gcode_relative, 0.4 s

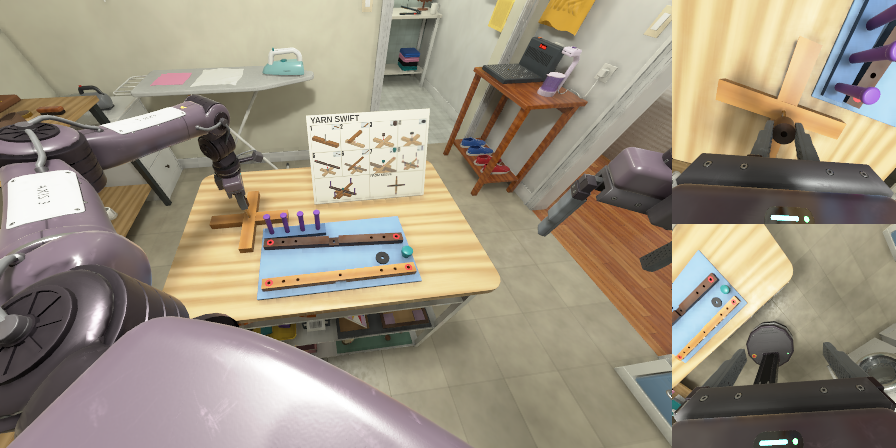R 453 -189 376, 0 0 -100, 0 -100 0, 110. L 452 553 98, 0 0 -100, -64 -76 0, 29. Base. Head 28 51. Camera 123 38 642, 56 30 -78, 47 -88 0

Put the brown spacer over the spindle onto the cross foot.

T2 G91 G1 X0.6 Y-0.3 Z-7.3 A0.0 B0.0 C0.0 S0.4
